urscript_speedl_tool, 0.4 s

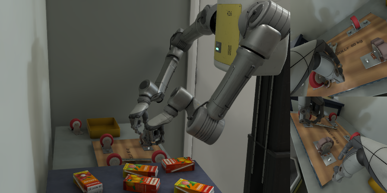R -3 593 1676, 16 97 -20, -65 -5 -76, 11, tips 17 31 122, 18 70 123, 7 48 72, -11 45 64. L 48 574 1479, 0 100 0, 94 0 35, 4, tips 17 -37 122, 18 -65 124, 7 -49 68, -11 -46 60. Base. Camera 1445, 0 24 97, 100 -2 0

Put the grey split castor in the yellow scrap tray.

speedl(in_tool([0.094, 0.060, -0.094, 0.24, -0.26, -0.97]), a=5) # right
rq_move(199) # right
set_thumb([-0.002, -0.022, 0.000]) # right
set_index([-0.003, 0.020, -0.001]) # right
set_middle([0.000, 0.000, 0.010]) # right
set_ring([0.000, -0.001, 0.009]) # right
speedl(in_tool([0.000, 0.000, 0.000, 0.00, 0.00, 0.00]), a=5) # left
rq_move(255) # left
set_thumb([0.000, 0.000, 0.000]) # left
set_index([0.000, 0.000, 0.000]) # left
set_middle([0.000, 0.000, 0.000]) # left
set_ring([0.000, 0.000, 0.000]) # left
set_base([0.000, 0.000, 0.000])
